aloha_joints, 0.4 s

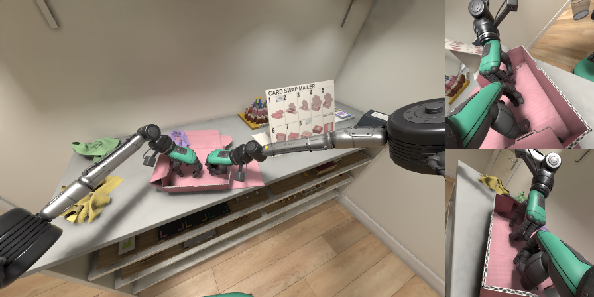R joints 103 34 -126 91 -25 8 113, 542 -11 15, 14 24 -96, 42 87 28, 0, tips 21 44 80, 18 42 122, 6 44 74, -10 40 67, -22 39 60. L joints 58 28 -50 76 81 -77 -57, 542 82 17, 1 4 -100, -2 100 3, 34, tips 15 -21 124, 24 -69 124, 6 -70 124, -10 -40 66, -22 -39 59. Torso joints 231. Base. Head -6 33. Camera 145 -9 490, 75 -8 -66, -10 -99 1
[1.021, 0.495, -0.875, 1.330, 1.416, -1.340, -1.001, 0.35, 0.015, -0.021, 0.124, 0.024, -0.069, 0.124, 0.006, -0.070, 0.124, -0.010, -0.040, 0.066, -0.022, -0.039, 0.059, 1.795, 0.587, -2.204, 1.593, -0.437, 0.133, 1.977, 0.00, 0.021, 0.044, 0.080, 0.018, 0.042, 0.122, 0.006, 0.044, 0.074, -0.010, 0.040, 0.067, -0.022, 0.039, 0.060, 0.231, 0.000, 0.000, 0.000, -0.102, 0.579]

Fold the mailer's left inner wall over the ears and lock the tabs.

[1.017, 0.489, -0.888, 1.310, 1.398, -1.334, -1.009, 0.41, 0.015, -0.021, 0.124, 0.024, -0.076, 0.126, 0.006, -0.074, 0.126, -0.010, -0.040, 0.066, -0.021, -0.039, 0.059, 1.838, 0.590, -2.230, 1.611, -0.426, 0.145, 1.994, 0.00, 0.021, 0.044, 0.081, 0.020, 0.036, 0.119, 0.006, 0.044, 0.074, -0.010, 0.040, 0.066, -0.022, 0.039, 0.059, 0.229, 0.000, 0.000, 0.000, -0.099, 0.579]
